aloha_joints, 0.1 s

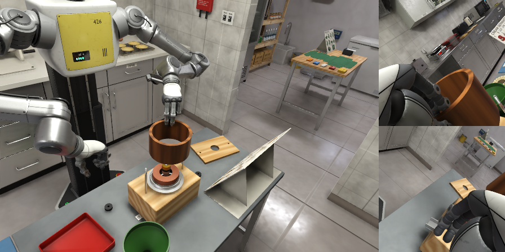R joints 57 71 -71 119 107 -50 -54, 501 -222 264, 0 0 -100, -18 98 0, 35, tips 14 25 134, 26 77 136, 7 76 135, -11 44 71. L joints 37 50 -58 136 11 -61 57, 552 67 365, 31 -22 -93, -76 53 -38, 4, tips 17 -41 134, 28 -61 136, 8 -62 136, -11 -46 60. Torso joints 888. Base. Camera 1099 -468 865, -53 64 -56, 72 69 10
[0.653, 0.878, -1.018, 2.368, 0.198, -1.059, 0.996, 0.04, 0.017, -0.041, 0.134, 0.028, -0.061, 0.136, 0.008, -0.062, 0.136, -0.011, -0.046, 0.060, 0.988, 1.237, -1.245, 2.068, 1.872, -0.877, -0.942, 0.34, 0.014, 0.025, 0.134, 0.026, 0.077, 0.136, 0.007, 0.076, 0.135, -0.011, 0.044, 0.071, 0.888, 0.000, 0.000, 0.000]

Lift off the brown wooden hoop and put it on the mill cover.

[0.750, 0.994, -0.938, 2.358, 0.407, -0.990, 0.958, 0.00, 0.021, -0.082, 0.111, 0.020, -0.037, 0.124, 0.005, -0.037, 0.122, -0.011, -0.045, 0.061, 0.988, 1.238, -1.245, 2.070, 1.871, -0.877, -0.940, 0.34, 0.014, 0.025, 0.134, 0.026, 0.077, 0.136, 0.007, 0.077, 0.135, -0.011, 0.044, 0.071, 0.888, 0.000, 0.000, 0.000]
